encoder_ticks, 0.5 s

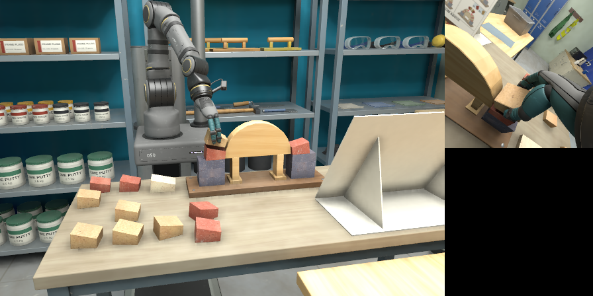R joints -6 -12 18 139 -16 16 42, 390 147 159, -1 15 -99, 100 0 -1, 44, tips 13 10 105, 18 66 105, 3 67 106. Torso joints 582. Base. Camera 1329 -2 423, -94 17 -30, 18 98 -1
1984,1915,2257,3627,1866,2235,2523,44,13,10,105,18,66,105,3,67,106,582,0,0,2048

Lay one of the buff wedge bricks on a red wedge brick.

2013,1934,2292,3634,1824,2212,2572,29,15,38,98,17,49,102,3,55,103,582,0,0,2048
